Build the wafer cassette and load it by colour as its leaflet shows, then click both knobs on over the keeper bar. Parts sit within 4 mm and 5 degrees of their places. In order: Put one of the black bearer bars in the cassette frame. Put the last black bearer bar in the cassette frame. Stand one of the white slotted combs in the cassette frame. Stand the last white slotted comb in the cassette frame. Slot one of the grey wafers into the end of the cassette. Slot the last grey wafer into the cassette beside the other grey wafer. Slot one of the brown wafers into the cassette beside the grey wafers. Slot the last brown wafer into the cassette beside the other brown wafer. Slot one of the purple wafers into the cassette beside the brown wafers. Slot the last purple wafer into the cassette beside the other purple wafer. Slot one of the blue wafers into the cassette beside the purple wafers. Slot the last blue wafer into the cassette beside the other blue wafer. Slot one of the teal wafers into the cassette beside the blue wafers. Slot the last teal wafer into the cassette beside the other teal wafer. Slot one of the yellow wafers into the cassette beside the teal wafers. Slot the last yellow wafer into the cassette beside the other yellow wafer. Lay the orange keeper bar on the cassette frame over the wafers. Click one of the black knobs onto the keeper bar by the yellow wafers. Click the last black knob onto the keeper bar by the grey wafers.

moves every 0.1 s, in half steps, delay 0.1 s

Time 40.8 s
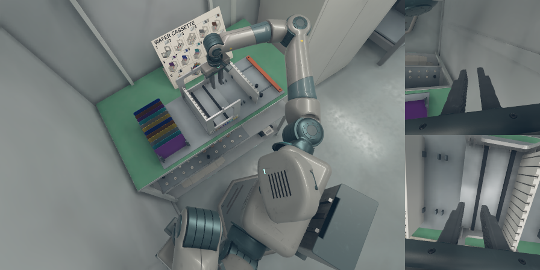C567 R494725410500600500416500446032e577668427 L459659234460590482446461426020e482595161

R609530567
R609530565
R607530564
R597526557
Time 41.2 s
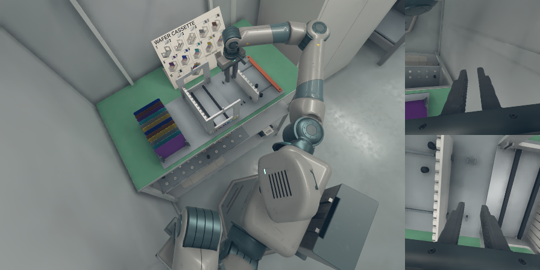C567 R512731422500600500416500446032e597675424 L459659234460590482446461426020e482595161

R576520545
R552512529
hold
hold
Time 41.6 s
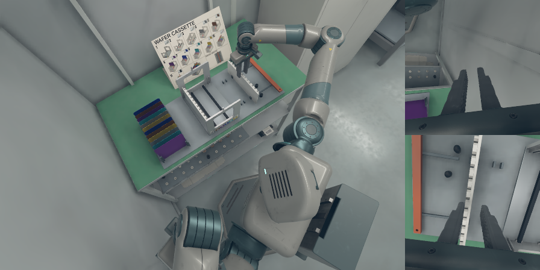C567 R526735431500600500416500446032e609678420 L460659234459590482446461426020e482595161

hold
R501498498
hold
R501500498
R501514498
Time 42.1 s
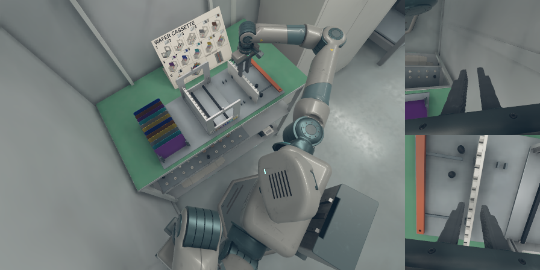C567 R527735432500600500416500446032e610679420 L459659234460590482446461426020e482595161

R501530498
R501548498
R501558496
R501556496
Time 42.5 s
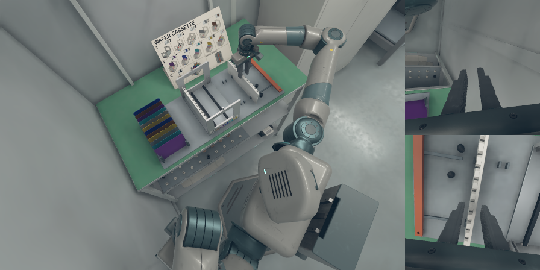C567 R527740432500600500416500446032e611679420 L459659234460590482446461426020e482595161

R501548498
R499528497
hold
hold
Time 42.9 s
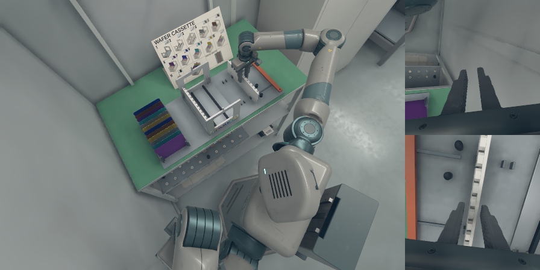C567 R527748432500600500416500446032e611681419 L459659234460590482446461426020e482595161

R501498496500500500468
hold
hold
hold
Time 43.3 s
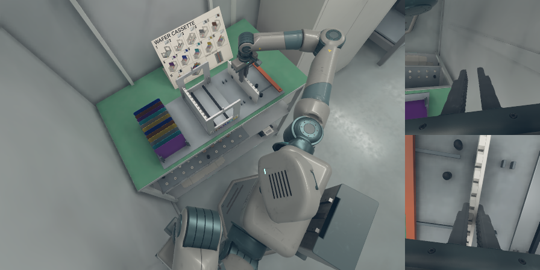C567 R527749432500600500416500446014e611681419 L459659234460590482446461426020e482595161

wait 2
R501478498
R501454498
R497414495
R496384492502502501500e489476503
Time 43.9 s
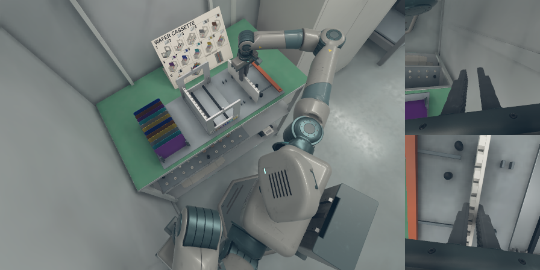C567 R527747432500600500416500446014e611681419 L459659234460590482446461426020e482595161

R494386487502508501500e486472504
R490406484502516501500
R494442487500526500500
R496470492500536500500
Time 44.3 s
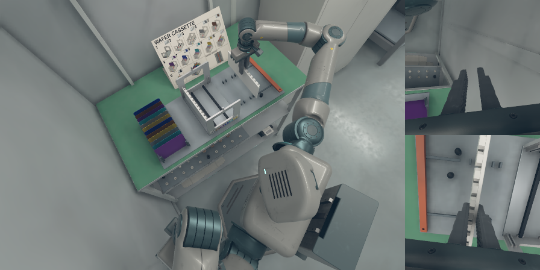C567 R526728430500600501413500451014e609677420 L459659234459590482446461426020e482595161

R499486496500544500500
R499492496500546500500
R499494496500548500500
R499494496500546500500
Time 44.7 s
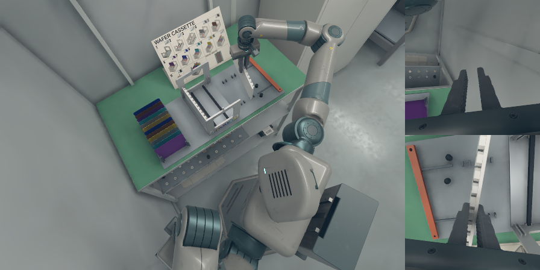C567 R526727430500600500403501475014e608676420 L459659234460590482446461426020e482595161

R501494498500546500500
R501494498500546500500
R501494498502548501500
R501494496502548501500
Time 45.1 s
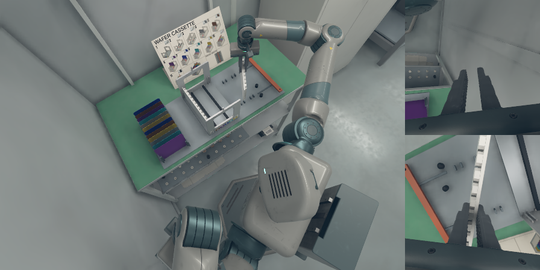C567 R526727430501600500400501502014e608676421 L459659234460590482446461426020e482595161

R501494496502546501500
R501494496499546502500
R501494496499546502500
R501494496500548500500
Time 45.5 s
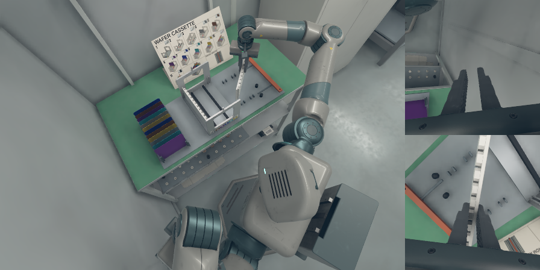C567 R526727430500600501404500526014e608676421 L459659234460590482446461426020e482595161

R499494496500548500500
R499494497500546500500
R499494497500546500500
R501494496500546500500
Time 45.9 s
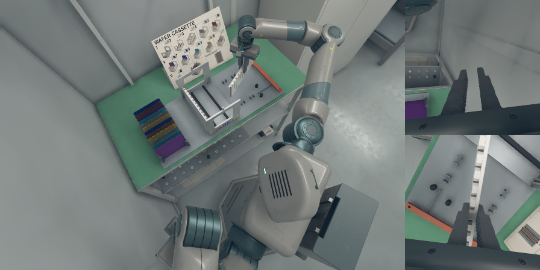C567 R526727430500600500417500555014e608677421 L459659234460590482446461426020e482595161

R501494496500548500500
R501496496502548501500
R501496496502548501500e501494498
R501494496500546500500
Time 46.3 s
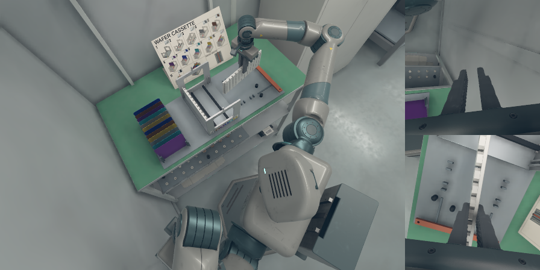C567 R526727430500600500435500576014e608677421 L459659234460590482446461426020e482595161

R501492498500546500500
R501494498500546500500
R501494498500548500500
R499494496500548500500
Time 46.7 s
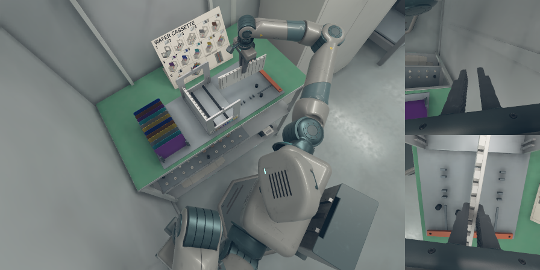C567 R526727430500600500459500591014e608676420 L459659234460590482446461426020e482595161

R499494496502546501500
R499494496502546501500
R501494496502546501500
R501494496500548500500
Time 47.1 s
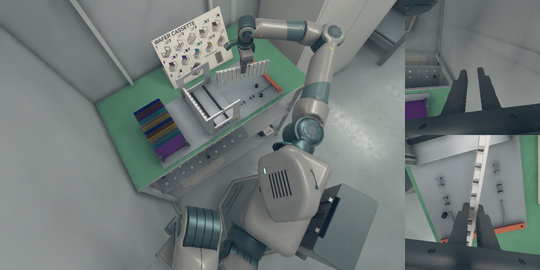C567 R526727430500600501486500599014e608676421 L459659234460590482446461426020e482595161

R501494496500548500500
R501496498500548500500
R499494496500546500500
R494494494500546500500
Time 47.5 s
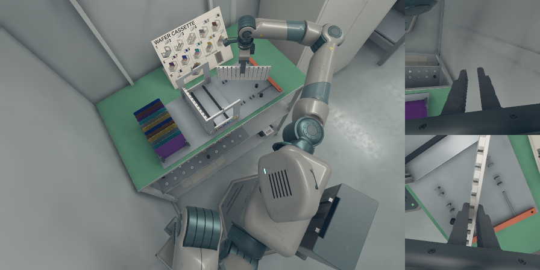C567 R526727430500600500514500599014e608676421 L459659234460590482446461426020e482595161

R473494479500546500500e479490508
R448494464502546501500e460480514
R426494451502546501500
R412494442502544501500
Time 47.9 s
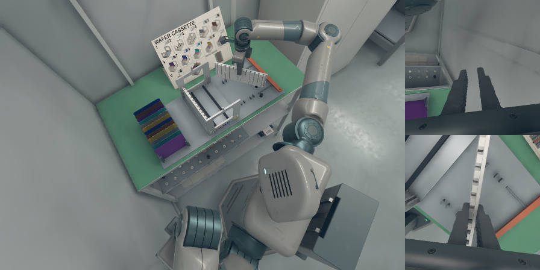C567 R521727427500600500541500591014e605675422 L460659234459590482446461426020e482596161

R400498432500536500500
R391498427499524502500
R387500421499514502500e379470518
R386498423e376472513
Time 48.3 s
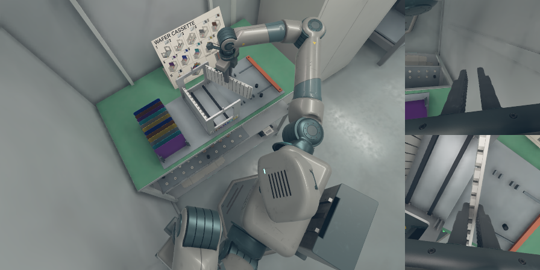C567 R504727416500600500558499582014e589671425 L459659234460590482446461426020e482596161

R406498434e391478507
R428496449e417486503
R460496468e454488500
R482496484
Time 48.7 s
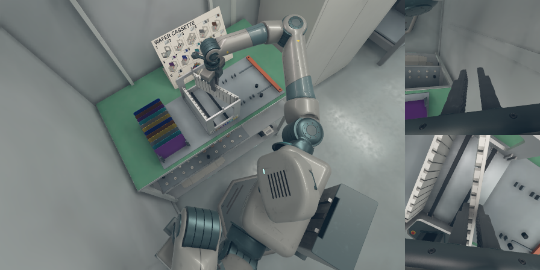C567 R488728406500600500559499580014e571667427 L459659234460590482446461426020e482595161

hold
hold
hold
hold
R510494503500508500500
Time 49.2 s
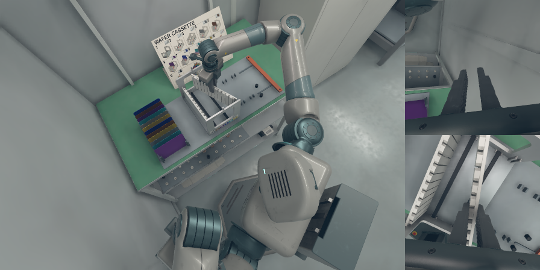C567 R487728405500600500559500581014e569666427 L459659234460590482446461426020e482595161

R520492511500516500500
R534490517501528503500
R541490522501534503500
R543492522501538503500
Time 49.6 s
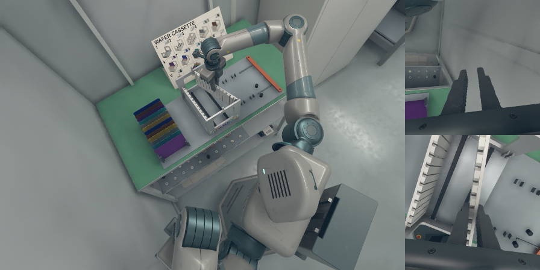C567 R490727407499600500568500574014e572666427 L459659234460590482446461426020e482595161

R538494521502538501500
R525498514502534501500
R512504508502528501500
R504510501
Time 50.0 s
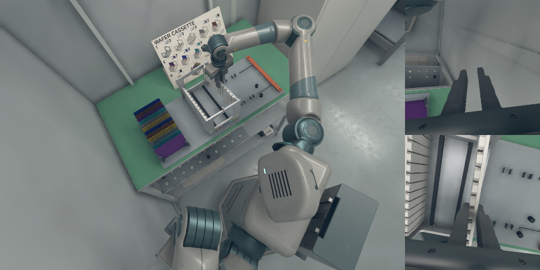C567 R496727410499600501582500558014e579668427 L459659234460590482446461426020e482595161

R500514500
R500514500
R500512500
R500506500
